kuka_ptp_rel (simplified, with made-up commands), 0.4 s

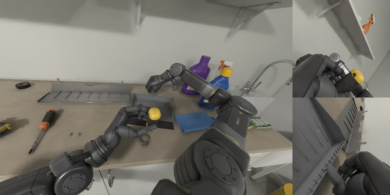R joints 105 104 -84 98 103 -61 -57, 406 -586 950, 27 -32 -91, 77 64 0, 15, tips 16 30 125, 22 62 125, 5 60 125, -12 59 122, -28 58 109. L joints 92 3 -97 115 -73 -27 -134, 211 -263 1084, -71 -70 11, -67 61 -42, 25, tips 16 -22 124, 22 -63 126, 4 -61 125, -12 -57 121, -27 -56 108. Torso joints 199. Camera 118 -76 1300, 44 -69 -57, -79 -60 11

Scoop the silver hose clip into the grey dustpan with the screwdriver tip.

R: GRIP(0.4)
L: GRIP(10.1)
